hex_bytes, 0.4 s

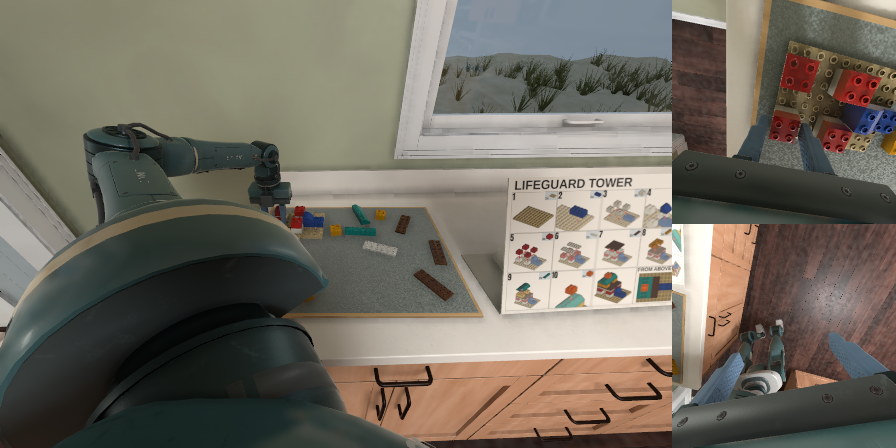R 445 34 -124, 0 100 0, 54 0 -84, 110. L -184 446 608, 0 100 1, 100 0 -2, 39. Base. Head 57 37. Camera 499, 0 60 80, 100 0 0

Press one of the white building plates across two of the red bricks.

8008008008008008000008037F87C3800800800957800800800800800
